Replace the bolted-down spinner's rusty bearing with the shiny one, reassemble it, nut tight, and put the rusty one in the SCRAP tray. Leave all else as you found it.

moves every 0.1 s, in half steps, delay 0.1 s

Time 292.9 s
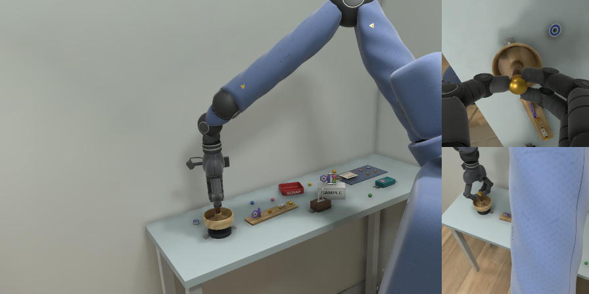C518 R486634528500600500492500600013t500482658i515518660m485518660e589490516

Rt500497499i500502499m500502499
Rt500496499i500504499m500503499
Rt500490500i500509499m500509500
Rt500492500i500509499
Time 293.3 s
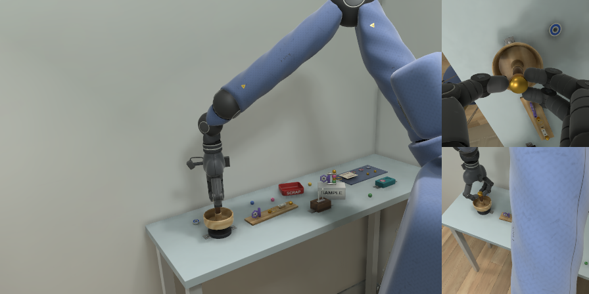C518 R487634528500600500492500600021t500478658i515522660m485521659e589490516

Rt500494501i500507500m500505501
Ri500502500
R497498497500510500500i500499501e498510524
R497498497500546500500e503530575
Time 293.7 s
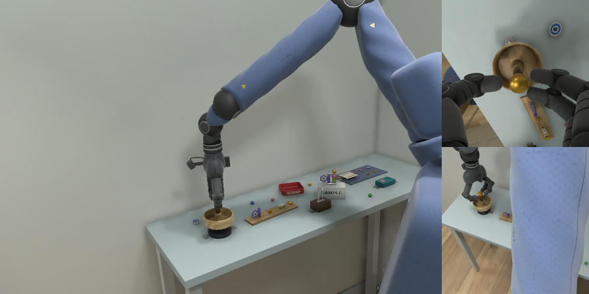C518 R487634527500600500494500600035t500471659i515529659m485528660e589490516

R499498499500584500500
R500498500500600500500
R497498497500600500500
R497496497500600500500
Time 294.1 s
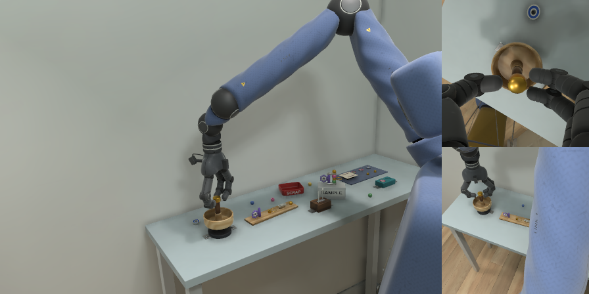C518 R486635528500600500553500585035t500471659i515528660m485528660e591496530

R500498500499602499500
R500498500500600500500e497530542
R500500500500600500500
R499498499500600500500e494528537
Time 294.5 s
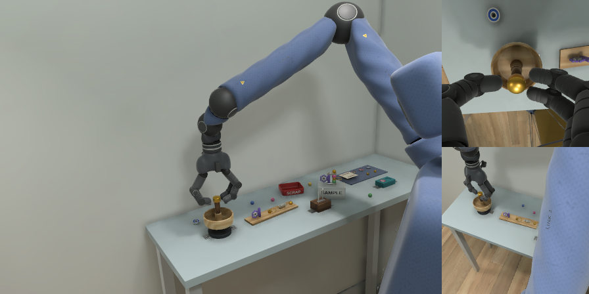C518 R486635528500600500597500524035t500471659i515528660m485528660e591502540

R500498500499600499500
R500498500499600499500e494530534
R500498500500600500500
R501496499500600500500
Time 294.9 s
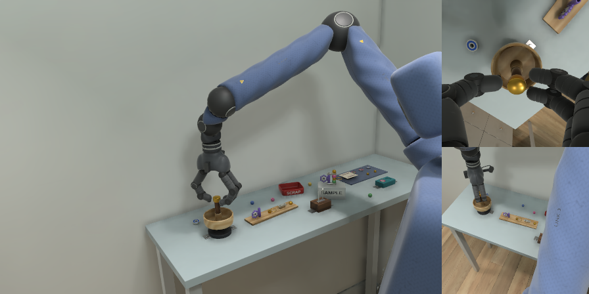C518 R486635529500600500587500450035t500471659i515528660m485528660e591508549

R504498499500600500500e495530532
R504500499500598500500
R503498497499598499500e493530527
R500498497499596499500
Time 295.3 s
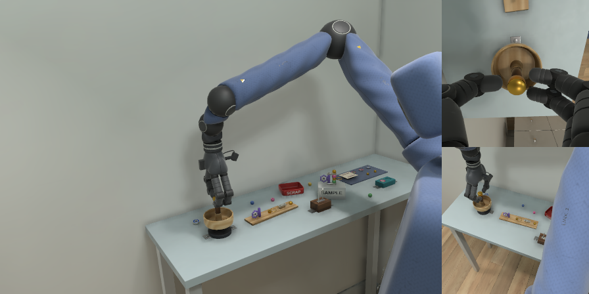C518 R486635529499600500528500404035t500471659i515528660m485528660e591514556

R503498497500596500500e493528524
R503498497500596500500
R503498494499596499500e493528524
R501498496499596499500
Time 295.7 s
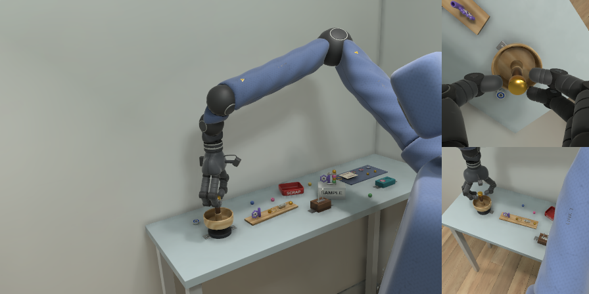C518 R487635529500600500457500410035t500471659i515528660m485528660e590520561

R501498496500596500500e494528520
R501498496500598500500
R501498496500596500500e494526520
R501498496500596500500
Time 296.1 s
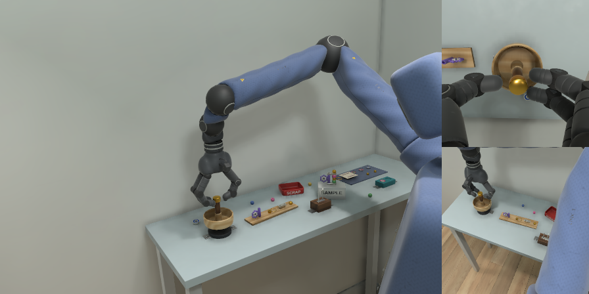C518 R487635529500600500407500463035t500471659i515528660m485528660e589526566

R500498494500582500500e494522514
R501500496499544499500
R500496497
hold
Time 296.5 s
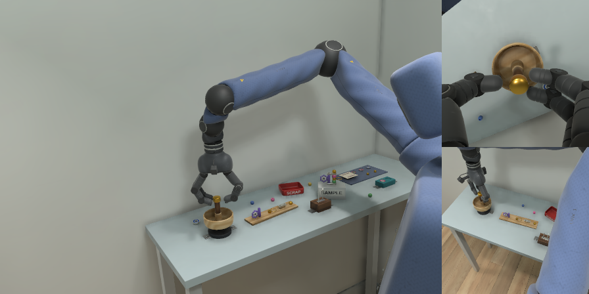C518 R487635528500600500400500509035t500471659i515528660m485528660e588530568

hold
Rt500505500i500495500m500495500
hold
Ri500495500m500495500
Rt500503500i500495500m500495500
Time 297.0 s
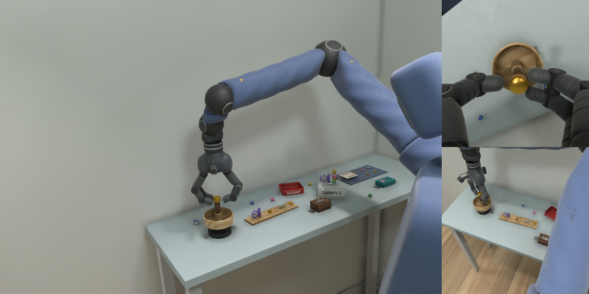C518 R487635528500600500400500509028t500474659i515525660m485525660e588529568

Ri500495500m500495500
Rt500503500i500495500m500495500
Rt500503500i500500499m500495500
Rt500504500m500500499
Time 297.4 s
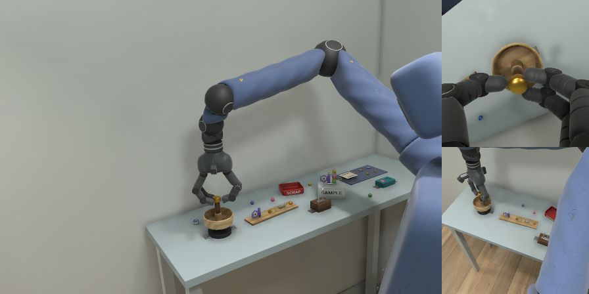C518 R487635528500600500400500509021t500477659i515520661m485520660e588529568

Rt500504499i500501499m500501499
Rt500504499
Rt500500499i500499500m500498499
Rt500504497i500495498m500493497
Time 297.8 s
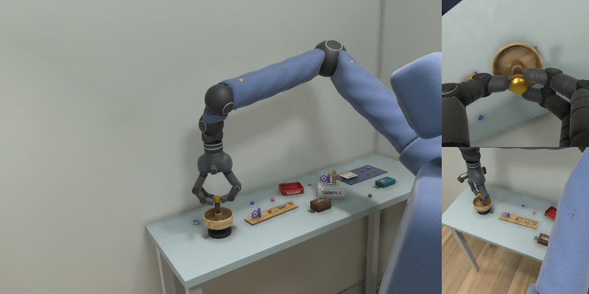C518 R487635528500600500400500509018t500481659i515522660m485521660e588529568

Rt500506496i500492497m500491497
Ri500493497
R501496496501486501500t500507497
R501496499501448501500t500508496i500493497m500492497
R501496499500416500500t500509496i500492497e506482489
R501496499500404500500t500509495i500491496m500490495
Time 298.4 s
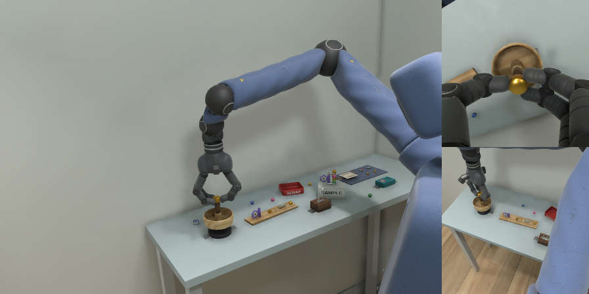C518 R487635529500600500400500491014t500482658i515519659m485518660e589529568

R500496497501402501500e503476483
R499496499501402501500
R500496497503402500500
R500496497503402500500e500476477
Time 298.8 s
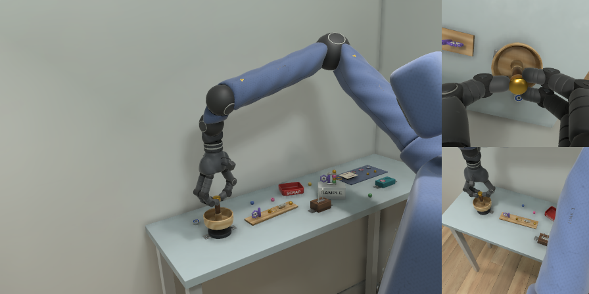C518 R487635529500600500432500427013t500482658i515518659m485518660e590523564

R499496496500402500500
R500496497500402500500e502476476
R500496497501402501500
R500496494501402501500e502474473
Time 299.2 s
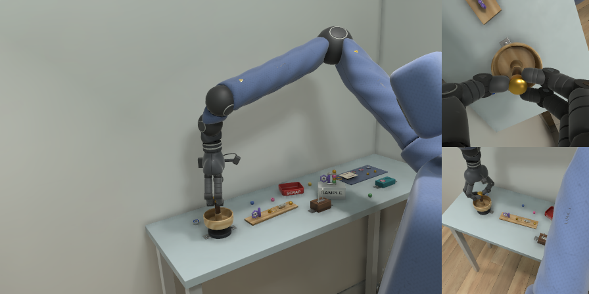C518 R486635529500600499498499400013t500482658i515518659m485517659e590518559

R500496494501400501500
R500496494501398501500
R500496494501398501500e500474469
R500496494501400501500
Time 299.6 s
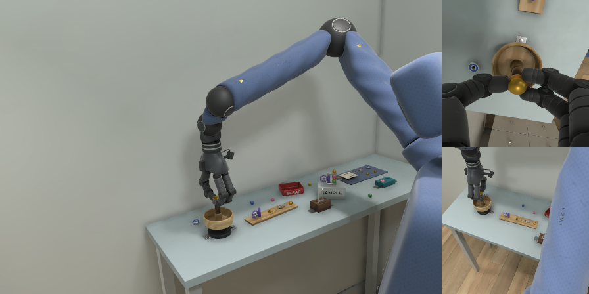C518 R486635529500600500567500426013t500481658i515517659m485517659e591512553

R503496494501398501500
R503496494501398501500e499472465
R503496494503398500500
R503496494501398501500i500494497m500492496
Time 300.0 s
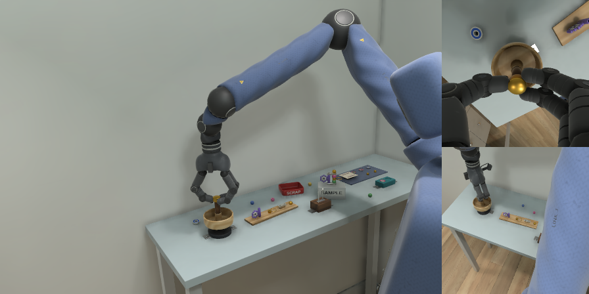C518 R485635528500600500600500493013t500481658i515517659m485517659e591505545

R503496494500398500500e500476463
R503496494500398500500
R503496494501398501500
R503496494501398501500e499476459
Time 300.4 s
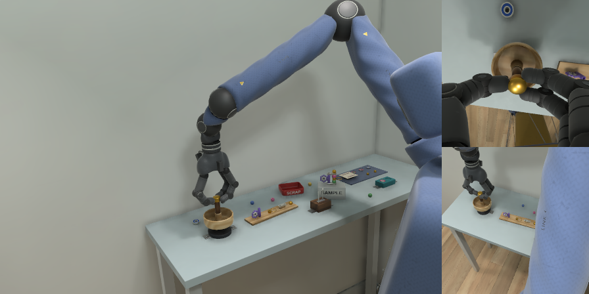C518 R486635528501600500576500565013t500481658i515518659m485517659e591499536

R504496496501400501500
R504496496500398500500
R504496496500420500500
R503496497501462501500
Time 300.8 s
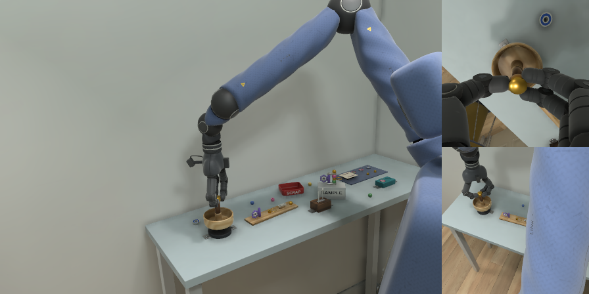C518 R486635528500600500510500600013t500482658i515518659m485517659e590494527

R501496496
hold
R501496496500500500500
Rt500505497i500496498m500496498
Rt500499500i500499500m500499500
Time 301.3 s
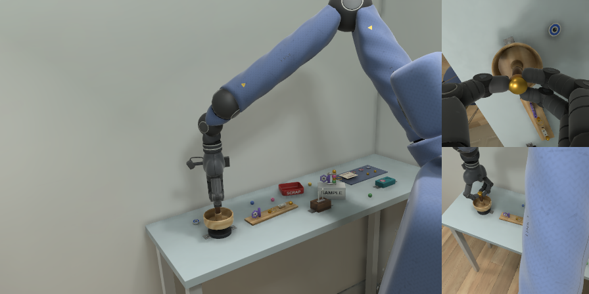C518 R486635528500600500493500600013t500482658i515518659m485517659e590493525

Rt500498500i500501500m500501500
Rt500497500i500502500m500502500
Rt500496500i500504500m500503500
Rt500492500i500508500m500508500
Ri500509500m500509500
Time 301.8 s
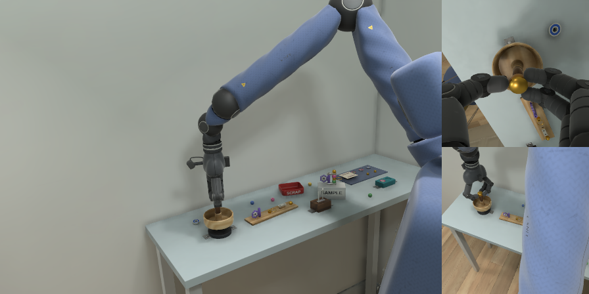C518 R486634528500600500493500600019t500478658i515521660m485520660e590493525

hold
Ri500502500m500503500
hold
R500498497500522500500t500499501
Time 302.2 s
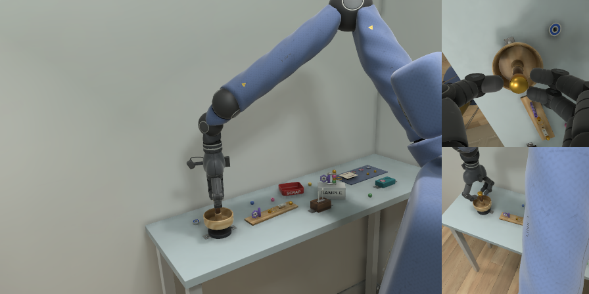C518 R486634528500600500493500600034t500472658i515529660m485528660e590493525

R499498499500564500500i500499501e498524544
R497498500500592500500
R497500500500600500500i500499500
R497498497500600500500e495528544
